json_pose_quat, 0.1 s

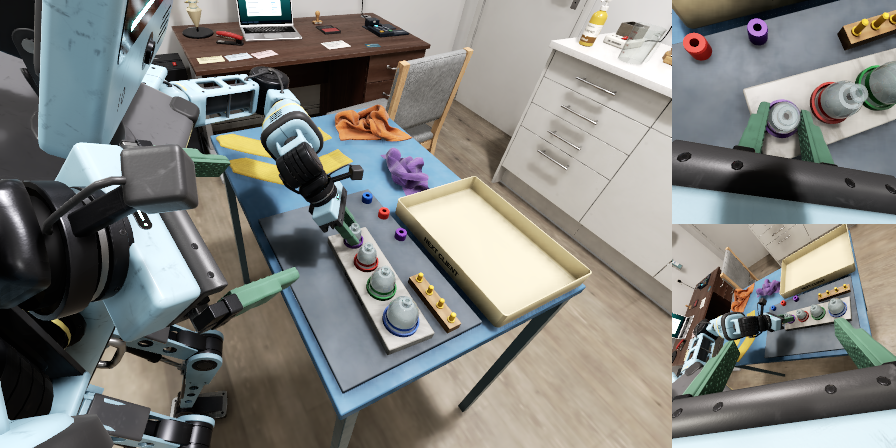R 317 -167 420, 58 64 -50, 49 -77 -41, 110. L 494 158 61, 57 -13 -81, -22 -98 0, 33. Base. Camera 356 -393 638, 12 70 -70, 99 -11 7
{"right": {"position": [0.317, -0.167, 0.420], "rotation": [0.307, -0.854, -0.146, -0.395], "gripper": 0.110}, "left": {"position": [0.494, 0.158, 0.061], "rotation": [0.033, 0.946, -0.103, 0.307], "gripper": 0.033}, "base": [0.000, 0.000, 0.000]}

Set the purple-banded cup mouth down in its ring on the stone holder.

{"right": {"position": [0.317, -0.166, 0.420]}, "left": {"position": [0.494, 0.158, 0.060], "gripper": 0.051}}
